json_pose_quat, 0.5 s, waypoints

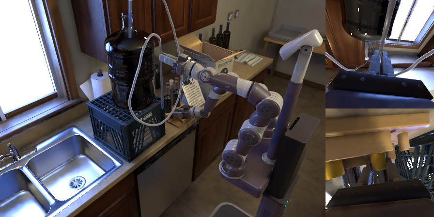R 616 -40 981, 90 24 -35, -26 97 0, 35. L 449 269 1540, 97 19 17, -19 98 -1, 9. Base. Camera -273 1071 2012, 55 -61 -57, -74 -67 -1
{"right": {"position": [0.616, -0.040, 0.981], "rotation": [0.565, -0.108, 0.815, 0.073], "gripper": 0.035}, "left": {"position": [0.449, 0.269, 1.540], "rotation": [0.761, -0.066, 0.642, 0.070], "gripper": 0.009}, "base": [0.000, 0.000, 0.000]}

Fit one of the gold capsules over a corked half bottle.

{"right": {"position": [0.611, -0.043, 1.069], "gripper": 0.029}, "left": {"position": [0.448, 0.268, 1.541], "rotation": [0.761, -0.065, 0.641, 0.071], "gripper": 0.000}}
